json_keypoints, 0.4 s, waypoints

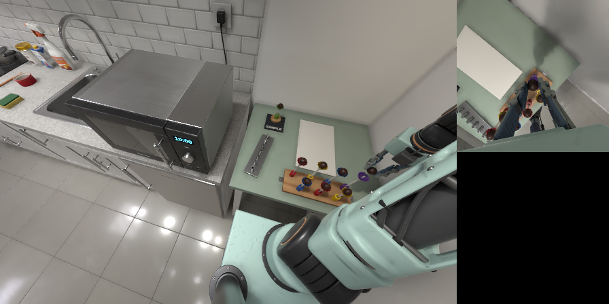R 380 -271 206, 11 -8 -99, -58 -81 0, 27. Camera -14 155 722, 51 15 -85, 29 -96 0
{"arm": {"points": [366.3, -261.2, 324.9, 393.5, -251.9, 206.1, 366.0, -290.2, 206.1]}}

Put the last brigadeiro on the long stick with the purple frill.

{"arm": {"points": [359.8, -259.1, 312.7, 386.1, -251.3, 193.8, 360.6, -286.6, 193.9]}}
